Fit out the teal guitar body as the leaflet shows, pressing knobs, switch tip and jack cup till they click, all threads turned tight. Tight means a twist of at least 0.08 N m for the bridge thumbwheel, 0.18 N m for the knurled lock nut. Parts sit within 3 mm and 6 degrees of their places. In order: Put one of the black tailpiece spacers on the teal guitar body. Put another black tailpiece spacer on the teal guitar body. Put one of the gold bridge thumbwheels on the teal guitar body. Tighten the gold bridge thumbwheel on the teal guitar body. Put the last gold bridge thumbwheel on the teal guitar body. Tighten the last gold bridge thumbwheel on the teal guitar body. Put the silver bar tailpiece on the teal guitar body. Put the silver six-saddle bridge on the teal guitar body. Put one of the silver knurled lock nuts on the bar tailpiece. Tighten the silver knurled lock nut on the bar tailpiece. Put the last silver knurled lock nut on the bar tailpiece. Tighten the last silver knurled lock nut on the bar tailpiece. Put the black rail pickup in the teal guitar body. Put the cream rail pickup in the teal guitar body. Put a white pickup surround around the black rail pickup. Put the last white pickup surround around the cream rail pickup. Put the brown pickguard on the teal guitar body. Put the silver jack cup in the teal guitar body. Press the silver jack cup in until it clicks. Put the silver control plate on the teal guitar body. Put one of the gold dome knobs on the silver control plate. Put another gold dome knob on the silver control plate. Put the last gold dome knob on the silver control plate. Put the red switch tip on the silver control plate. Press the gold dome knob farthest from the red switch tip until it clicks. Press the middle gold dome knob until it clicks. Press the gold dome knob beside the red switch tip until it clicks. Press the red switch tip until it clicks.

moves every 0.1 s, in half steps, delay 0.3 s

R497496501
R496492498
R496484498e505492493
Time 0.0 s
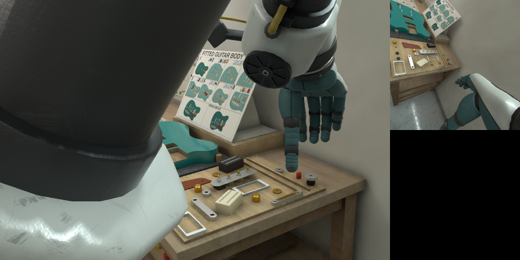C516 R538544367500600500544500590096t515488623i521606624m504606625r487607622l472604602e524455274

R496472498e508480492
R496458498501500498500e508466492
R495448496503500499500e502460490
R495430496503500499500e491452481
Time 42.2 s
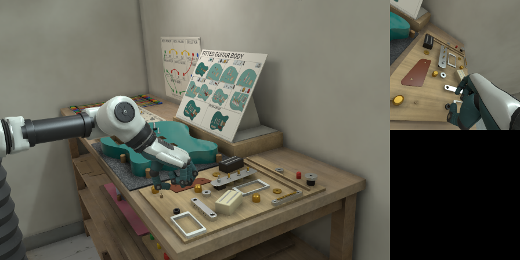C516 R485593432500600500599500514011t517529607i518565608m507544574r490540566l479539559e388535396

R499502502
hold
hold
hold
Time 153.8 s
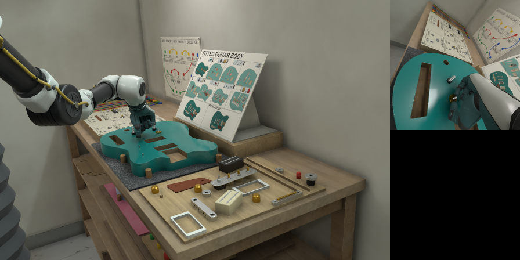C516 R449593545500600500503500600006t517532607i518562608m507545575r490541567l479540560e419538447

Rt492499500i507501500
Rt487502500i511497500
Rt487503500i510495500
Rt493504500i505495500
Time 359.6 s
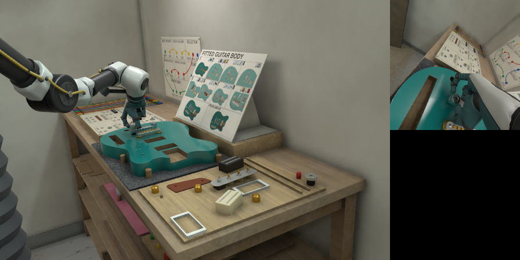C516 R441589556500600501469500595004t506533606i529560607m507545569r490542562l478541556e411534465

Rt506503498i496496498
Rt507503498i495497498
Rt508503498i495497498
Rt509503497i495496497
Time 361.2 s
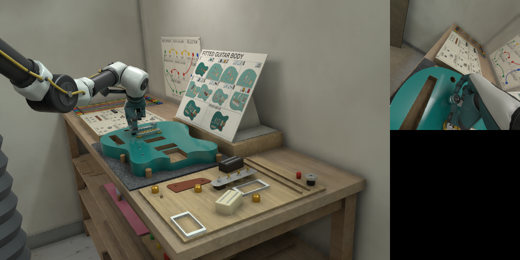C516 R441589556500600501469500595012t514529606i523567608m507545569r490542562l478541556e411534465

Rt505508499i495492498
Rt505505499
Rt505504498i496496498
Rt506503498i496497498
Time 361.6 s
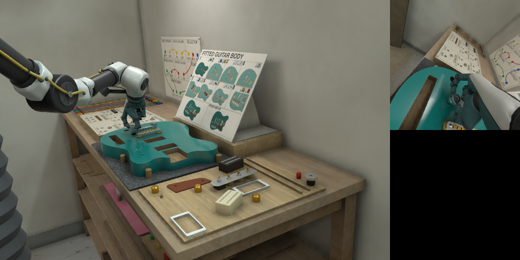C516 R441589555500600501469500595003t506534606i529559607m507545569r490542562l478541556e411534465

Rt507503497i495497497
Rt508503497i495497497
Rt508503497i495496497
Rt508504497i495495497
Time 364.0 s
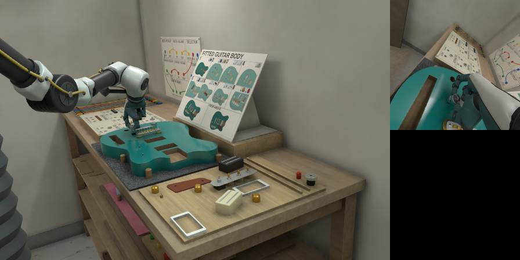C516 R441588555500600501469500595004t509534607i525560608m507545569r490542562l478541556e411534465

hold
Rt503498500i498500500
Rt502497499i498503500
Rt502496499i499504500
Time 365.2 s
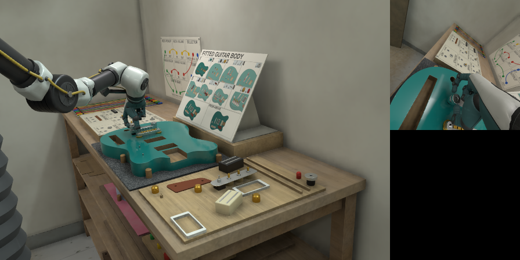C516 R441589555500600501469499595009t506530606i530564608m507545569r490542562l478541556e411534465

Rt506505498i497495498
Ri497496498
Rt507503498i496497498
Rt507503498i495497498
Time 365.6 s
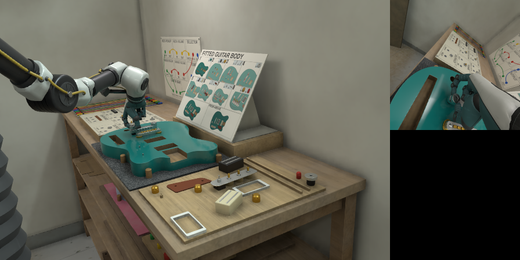C516 R441589555500600501469500595002t507535606i528558607m507545569r490542562l478541556e411534465

Rt508503498i494497498
Rt508503497i494496497
R496498500t508504497i495495497
Rt507504497i497494497
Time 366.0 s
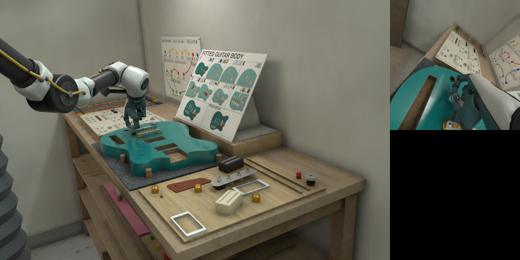C516 R441588555500600501469499595005t511534607i524561608m507545569r490542562l478541556e411534465

hold
Rt503498499i499501500
Rt502497499i499504500
Rt500497500i500504500
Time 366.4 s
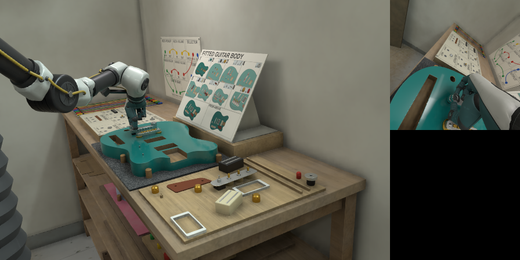C516 R441589555500600501469499595007t518532607i518563608m507545569r490542562l478541556e411534465

Rt495498500i504503500
Rt490500500i510499500
Rt487502500i512496500
Rt490504500i508495500
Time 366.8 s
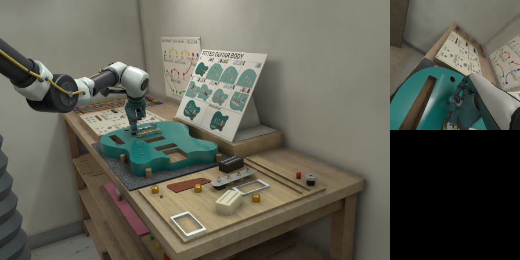C516 R441589556500600501469499595012t519528606i518566608m507545569r490542562l478541556e411534465

Rt496506499i502494499
Rt502507499i498493498
Rt505508498i496492497
Rt506506499
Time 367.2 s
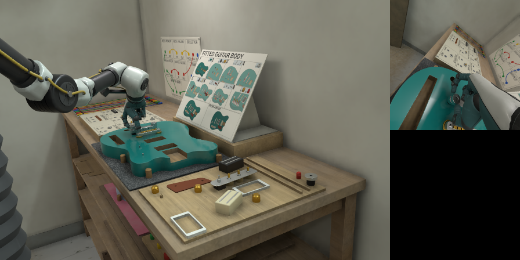C516 R441589556500600501469500595007t505532606i530562608m507545569r490542562l478541556e411534465

Rt505504499i496496499
Rt506504498i496497498
Rt506503498i495497498
Rt508503498i495497498
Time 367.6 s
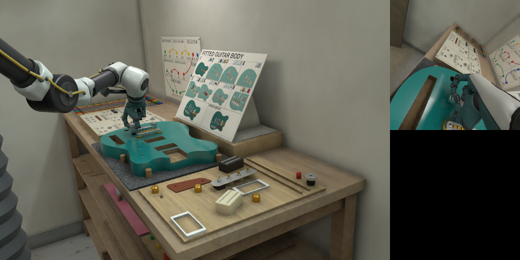C516 R441589555500600501469500595002t508535607i529558607m507545569r490542562l478541556e411534465

Rt508503497i494497497
Rt508504497
Rt507504497i496495497
Rt506504497
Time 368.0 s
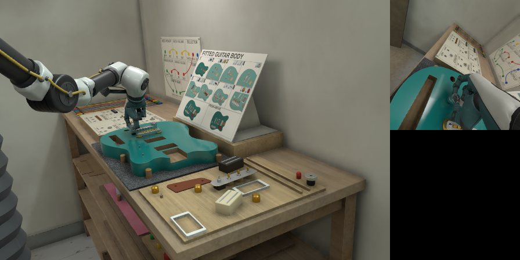C516 R441589555500600501469500595005t511533607i524561608m507545569r490542562l478541556e411534465

Rt503498499i498500500
Rt503497499i499503500
Rt501497499i499504500
Rt498498500i503503500
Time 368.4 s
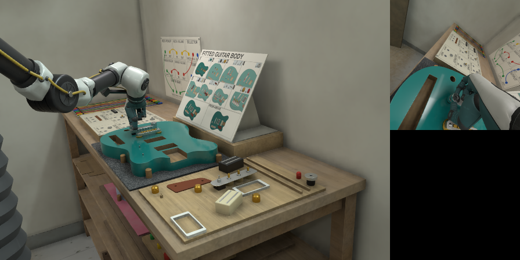C516 R441589555500600501469500595007t518532607i518563608m507545569r490542562l478541556e411534465

Rt492500500i508501500
Rt488502500i512497500
Rt488503500i510496500
Rt493504500i505495500
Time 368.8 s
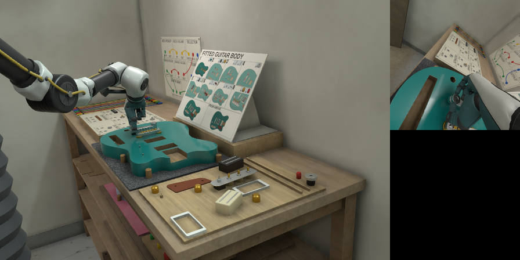C516 R441589556500600501469499595013t518528606i519567608m507545569r490542562l478541556e411534465

Rt500506500i499493499
Rt504508499i496492498
Rt506507499i496493498
hold
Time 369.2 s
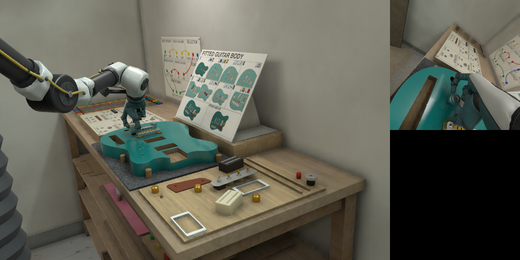C516 R441589556500600501469500595006t506532606i530561608m507545569r490542562l478541556e411534465

Rt505504498i496496498
Rt506503498i495497498
Rt507503497i494497497
Rt508503497i495497497
Rt508504497i495496497
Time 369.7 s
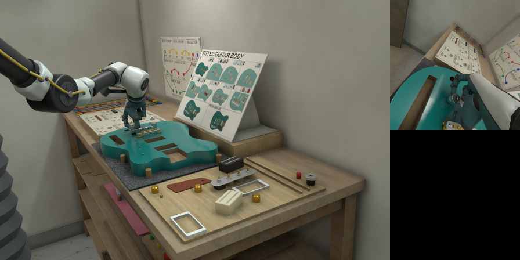C516 R441589555500600501469499595003t508534607i527559608m507545569r490542562l478541556e411534465

Rt508504497i496495497
Rt507504497
Rt504498499i498500499
Rt503498499i499502500
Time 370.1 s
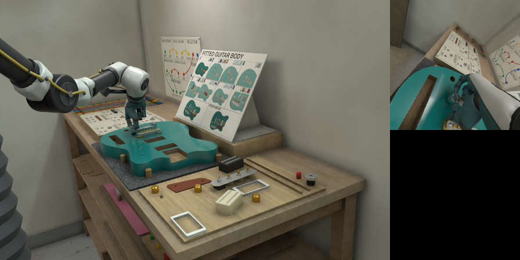C516 R441589555500600501469500595006t513533607i522562608m507545569r490542562l478541556e411534465

Rt502497499i499504500
Rt499498499i500504500
Rt494499500i505502500
Rt489501500i510498500
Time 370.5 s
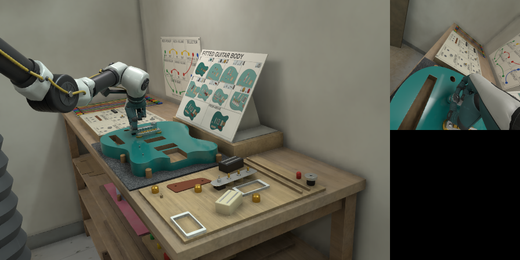C516 R441589555500600501469500595009t519530607i518564608m507545569r490542562l478541556e411534465

Rt487503500i512495500
Rt491504500
Rt497506500i501494499
Rt503507499i497493498
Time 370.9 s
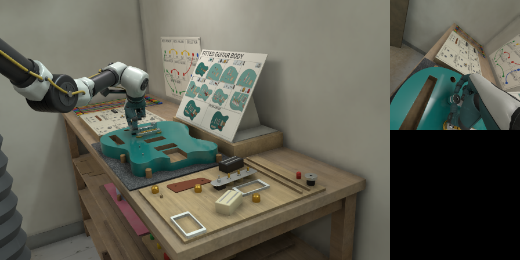C516 R441589556500600501469499595013t514528606i523567608m507545569r490542562l478541556e411534465

Rt505508499i495492498
Rt506505499
Ri496496498
Rt506503498
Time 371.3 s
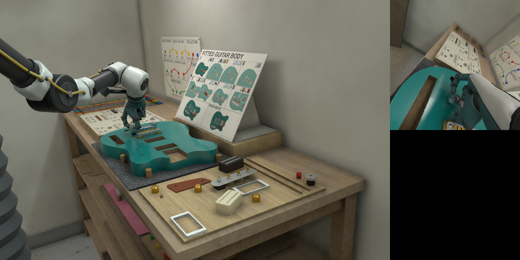C516 R441589555500600501469500595002t507534606i529559607m507545569r490542562l478541556e411534465

Rt507503497i495497497
Rt508504497i495497497
Rt509503497i495497497
Rt508504497i495495497
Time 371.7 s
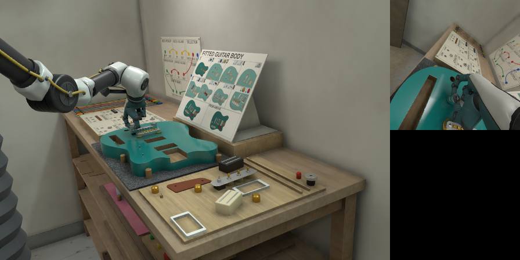C516 R441589555500600501469499595003t508534607i527559608m507545569r490542562l478541556e411534465

Rt507504497
Rt506504497i498494498
Rt503498499i499501500
Rt502497499i499504500
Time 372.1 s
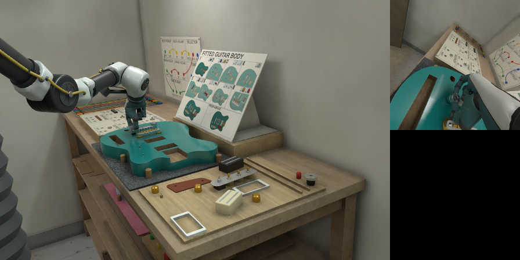C516 R441589555500600501469500595006t516532607i520563608m507545569r490542562l478541556e411534465

Rt500497500
Rt496498500i503503500
Rt491500500i509500500
Rt487502500i512497500
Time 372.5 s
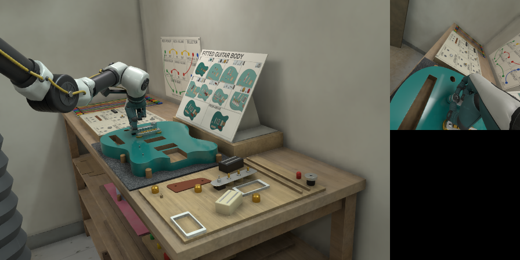C516 R441589555500600501469500595010t519530606i518564608m507545569r490542562l478541556e411534465

Rt489503500i510495500
Rt495505499i504494499
Rt501507499i498493498
Rt505508499i495492498
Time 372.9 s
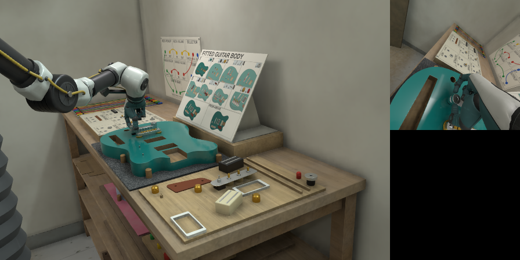C516 R441589556500600501469500595012t511528606i526566608m507545569r490542562l478541556e411534465

Rt506506499
Ri497496499
Rt506504498i496496498
Rt506504498i495496498
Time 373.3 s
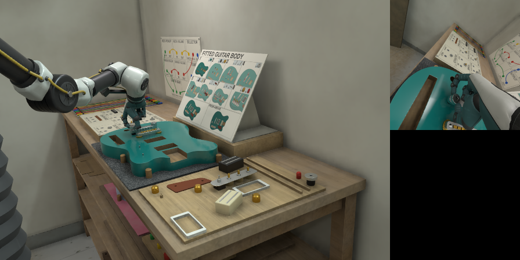C516 R441589555500600501469499595002t507534606i528559607m507545569r490542562l478541556e411534465

Rt508504497i495497497
Rt508504497i495496497
Rt508504497i495495497
Rt507504497i495494497
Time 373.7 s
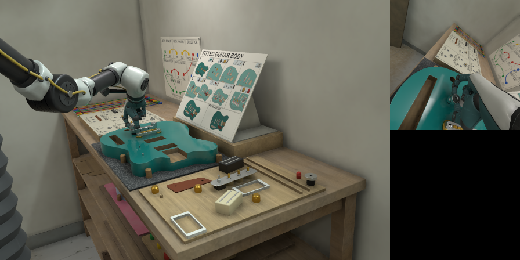C516 R441588555500600501469499595004t509533607i526560608m507545569r490542562l478541556e411534465

Rt506504497
Rt504498500i498500500
Rt502498500i499503500
Rt502497500i499504500
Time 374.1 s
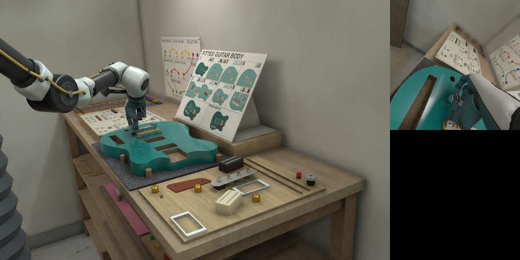C516 R441589555500600501469499595007t516532607i520563608m507545569r490542562l478541556e411534465

Rt499498499i502504499
Rt493499499i506501499
Rt488501500i511498500
Rt487503500i511496500
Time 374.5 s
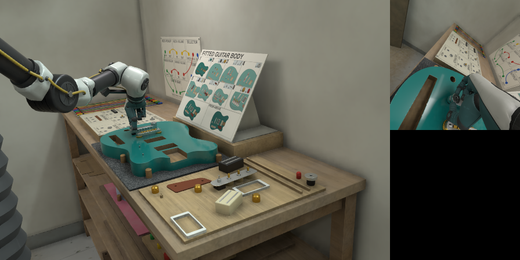C516 R441589555500600501469499595012t519529607i517566608m507545569r490542562l478541556e411534465

Rt492504500i506495500
Rt499506499i501494499
Rt504508498i497492498
Rt505508498i495492498
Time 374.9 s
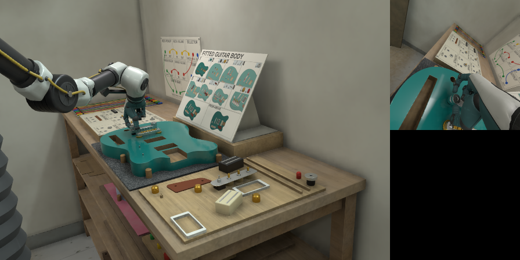C516 R441589556500600501469499595010t506530606i529564608m507545569r490542562l478541556e411534465

Rt505505499i496495499
Rt505504499
Rt507504498i496496498
Rt507504497i495497497
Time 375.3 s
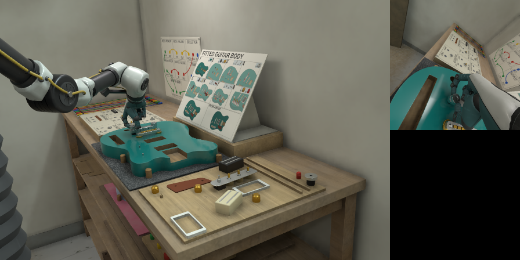C516 R441589555500600501469499595002t507534606i528559607m507545569r490542562l478541556e411534465

Rt508504497i494497497
Rt508504497i494496497
R496498500t508504497
Rt507504497i497494497
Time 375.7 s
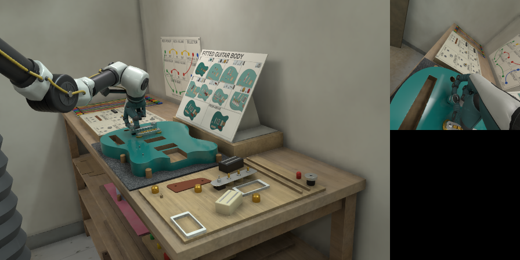C516 R441588555500600501469499595005t510533607i526561608m507545569r490542562l478541556e411534465

hold
Rt503498500i499501500
Rt502497500i499504500
Rt500497500i500504500
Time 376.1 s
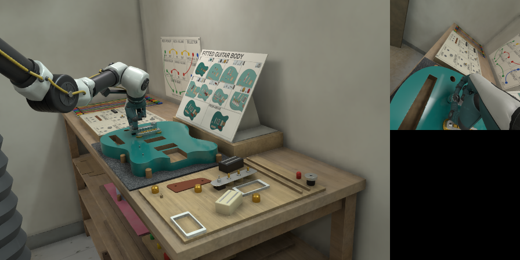C516 R441589555500600501469500595007t517532607i519563608m507545569r490542562l478541556e411534465

Rt495498499i504503499
Rt490500500i510499500
Rt487502500i512496500
Rt490504500i508495500
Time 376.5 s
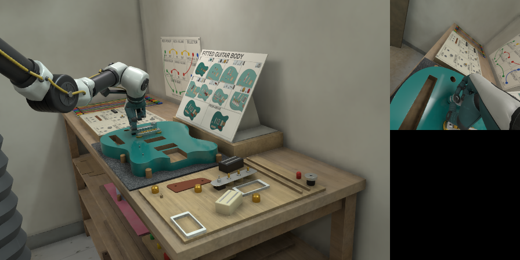C516 R441589555500600501469499595012t519529607i517566608m507545569r490542562l478541556e411534465

Rt496505499i503494499
Rt502507499i498493499
Rt505508498i496492498
Rt506506499i496494498
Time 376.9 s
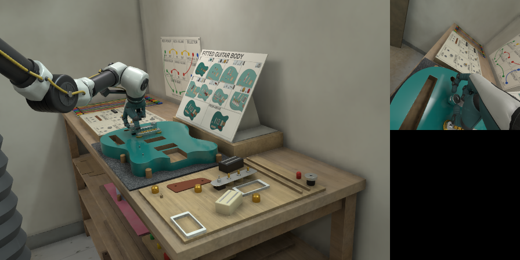C516 R441589556500600501469499595008t506531606i530563608m507545569r490542562l478541556e411534465

Ri496496498
Rt506504498i496497498
Rt506503498i495497498
Rt508503498i495497498
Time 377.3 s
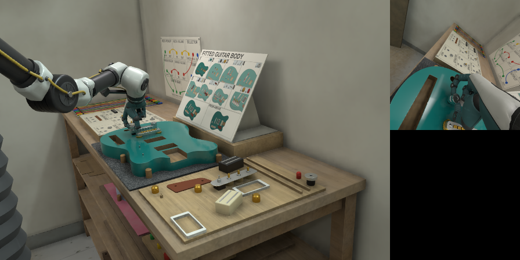C516 R441589555500600501469500595002t508534606i528558607m507545569r490542562l478541556e411534465

Rt508503497i495496497
Rt508504497i495495497
Rt507504497
Rt506504497i497494497
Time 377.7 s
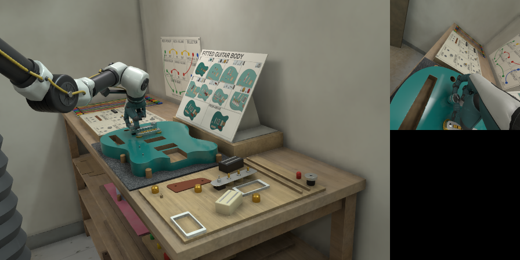C516 R441589555500600501469500595004t511534607i524561608m507545569r490542562l478541556e411534465

Rt503498499i498500499
Rt502497499i499503499
Rt501497500i499504500
Rt498498500i503503500
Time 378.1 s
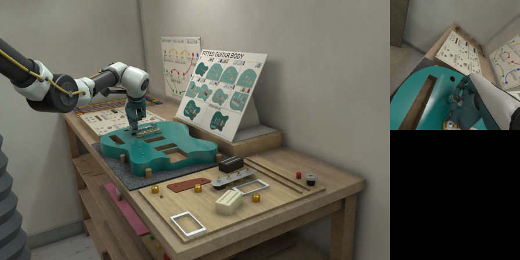C516 R441589555500600501469500595007t517532607i518563608m507545569r490542562l478541556e411534465

Rt492500500i507501500
Rt488502500i512497500
Rt487503500i510496500
Rt493505500i505495500
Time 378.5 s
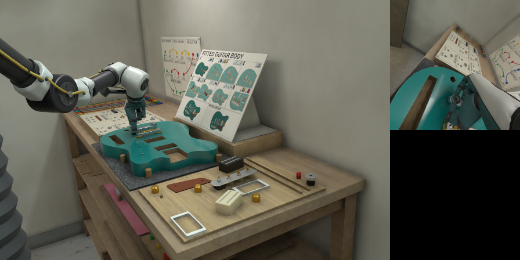C516 R441589556500600501469499595013t519528607i518566608m507545569r490542562l478541556e411534465

Rt500506499i499493499
Rt505508498i496492498
Rt507506499i496493498
hold
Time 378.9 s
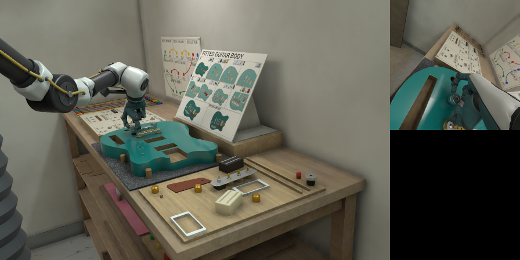C516 R441589556500600501469500595007t505532607i530562608m507545569r490542562l478541556e411534465

Rt505504498i496496498
Rt506504498i496497498
Rt507503497i495497497
Rt508503497i495497497
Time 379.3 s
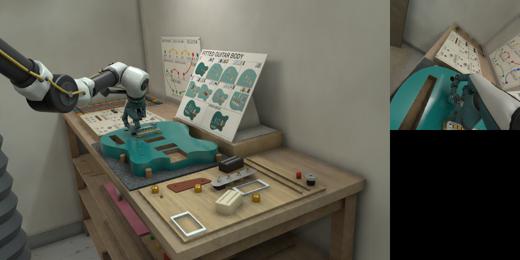C516 R441589555500600501469499595003t508534607i528559608m507545569r490542562l478541556e411534465

Rt509504497i495496497
Rt508504497i495495497
Rt507504497
Rt504498499i498499500
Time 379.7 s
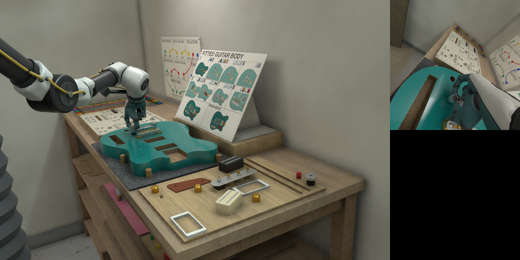C516 R441589555500600501469500595005t511533607i524562608m507545569r490542562l478541556e411534465

Rt503498499i499502500
Rt502497499i499504500
Rt499498499i500504499
Rt494499500i505502500
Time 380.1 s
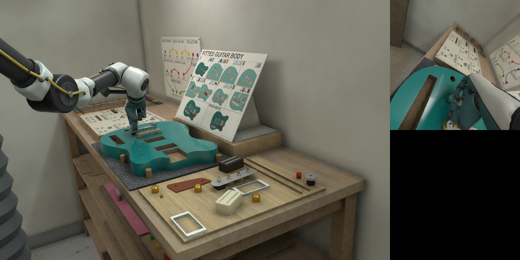C516 R441589555500600501469500595008t518531607i518563608m507545569r490542562l478541556e411534465

Rt489501500i511498500
Rt487503500i512496500
Rt491504500i508495500
Rt497505499i501494499
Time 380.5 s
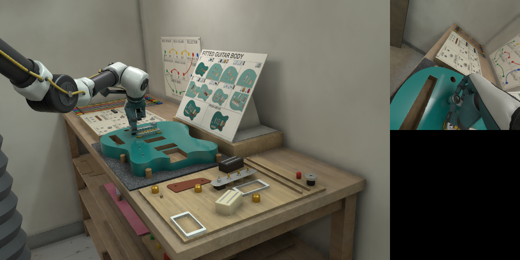C516 R441589556500600501469499595013t518528606i519567607m507545569r490542562l478541556e411534465

Rt503507499i497492498
Rt505508499i495492498
Rt505505499
Rt505504499
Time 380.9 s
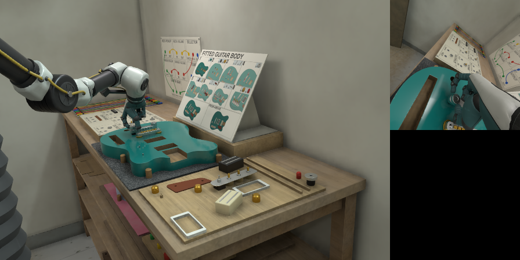C516 R441589556500600501469500595005t506533606i530561607m507545569r490542562l478541556e411534465

Rt506504498i495496498
Rt507504498i495497498
Rt508504497i494497497
Rt509503497i495496497
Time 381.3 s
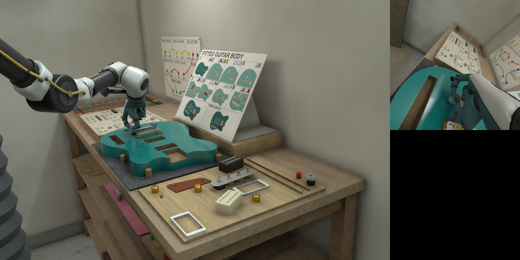C516 R441589555500600501469499595003t507534607i528559608m507545569r490542562l478541556e411534465

Rt508504497i495495497
Rt507504497i496494497
Rt506504497
Rt503498499i499501499
